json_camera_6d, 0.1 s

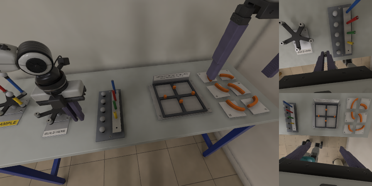R 237 -49 286, 0 66 75, 100 -4 4, 128. L -234 92 475, 1 66 75, 99 -12 10, 11. Base. Camera 516, 0 -66 -75
{"right": {"position": [0.237, -0.049, 0.286], "rotation": [-0.057, -0.751, 0.658, 0.998, -0.041, 0.039], "gripper": 0.128}, "left": {"position": [-0.234, 0.092, 0.475], "rotation": [-0.159, -0.738, 0.656, 0.987, -0.125, 0.100], "gripper": 0.011}, "base": [0.000, 0.000, 0.000]}

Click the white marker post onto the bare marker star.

{"right": {"position": [0.237, -0.049, 0.286], "rotation": [-0.057, -0.751, 0.658, 0.998, -0.043, 0.037], "gripper": 0.128}, "left": {"position": [-0.284, 0.089, 0.474], "rotation": [-0.160, -0.739, 0.655, 0.987, -0.121, 0.105], "gripper": 0.000}, "base": [0.000, 0.000, 0.000]}
